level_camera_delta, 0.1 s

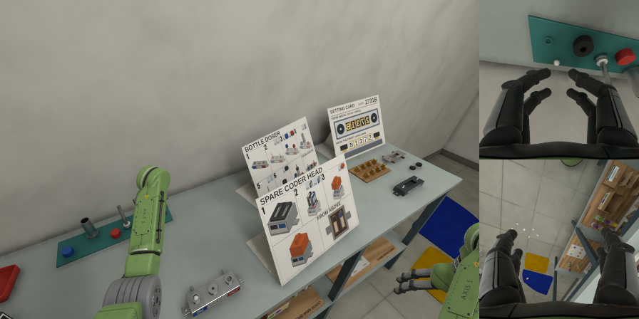R 491 636 248, 0 100 0, -78 0 63, 126, tips 18 -74 147, 18 74 147, -18 74 147, -18 -74 147. L -344 648 606, -37 83 43, -76 0 -65, 26, tips 18 21 147, 18 -21 147, -18 -21 146, -18 21 147. Base. Head 4 36. Camera 1605, 0 59 81, 100 0 0

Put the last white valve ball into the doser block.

R500500500i500500500m500500500r500500500 L477509534501502500500t500499500i500500500m500500500r500500500 B500500500
